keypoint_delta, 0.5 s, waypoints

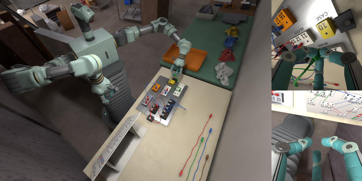R -214 546 366, 0 100 0, -81 0 -58, 23, tips 0 -19 146, 17 9 147, -17 10 147. L 264 811 745, -26 90 -35, 54 43 72, 9, tips 0 15 147, 11 0 143, -11 0 143. Base. Camera 947, -8 80 59, 99 10 0

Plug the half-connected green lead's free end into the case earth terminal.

R500500500504500502497500497t500500500i500500500m500500500 L500559514488487475500491489t500499500i484503491m517503491 B500500500
